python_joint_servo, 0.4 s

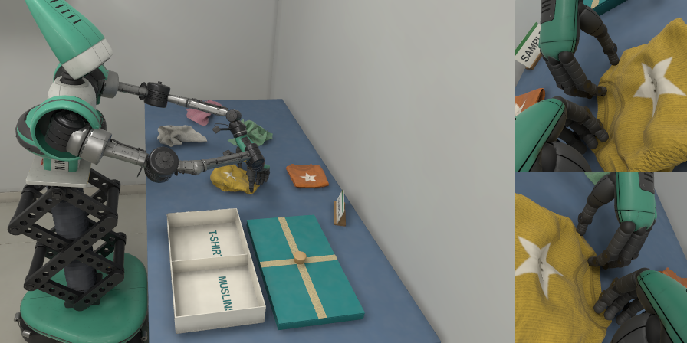R joints 72 11 -51 38 78 -65 -55, 665 -69 17, 1 0 -100, 40 92 0, 41, tips 15 19 125, 21 75 125, 4 75 126, -13 76 121, -28 78 109. L joints 77 18 -72 49 91 -55 -41, 654 56 16, 0 0 -100, -48 88 0, 41, tips 15 -19 125, 21 -75 125, 4 -75 125, -12 -75 122, -28 -78 109. Torso joints 231. Base. Camera 315 -1515 990, 21 83 -52, 98 -20 7
right.servo_j([1.263, 0.194, -0.893, 0.670, 1.366, -1.130, -0.956])
right.gripper.move(0.041)
right.move_thumb(0.015, 0.019, 0.125)
right.move_index(0.021, 0.075, 0.125)
right.move_middle(0.004, 0.075, 0.126)
right.move_ring(-0.013, 0.076, 0.121)
right.move_little(-0.028, 0.078, 0.109)
left.servo_j([1.337, 0.322, -1.261, 0.862, 1.592, -0.953, -0.714])
left.gripper.move(0.041)
left.move_thumb(0.015, -0.019, 0.125)
left.move_index(0.021, -0.075, 0.125)
left.move_middle(0.004, -0.075, 0.125)
left.move_ring(-0.012, -0.075, 0.122)
left.move_little(-0.028, -0.078, 0.109)
torso.move(0.231)
base.move(0.000, 0.000, 0.000)

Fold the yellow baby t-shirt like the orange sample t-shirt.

right.servo_j([1.267, 0.179, -0.891, 0.640, 1.369, -1.125, -0.972])
right.gripper.move(0.030)
right.move_thumb(0.015, 0.025, 0.125)
right.move_index(0.021, 0.069, 0.125)
right.move_middle(0.004, 0.069, 0.126)
right.move_ring(-0.013, 0.071, 0.121)
right.move_little(-0.028, 0.074, 0.109)
left.servo_j([1.337, 0.309, -1.262, 0.839, 1.593, -0.955, -0.725])
left.gripper.move(0.031)
left.move_thumb(0.015, -0.024, 0.125)
left.move_index(0.021, -0.070, 0.125)
left.move_middle(0.004, -0.069, 0.125)
left.move_ring(-0.012, -0.070, 0.122)
left.move_little(-0.028, -0.072, 0.109)
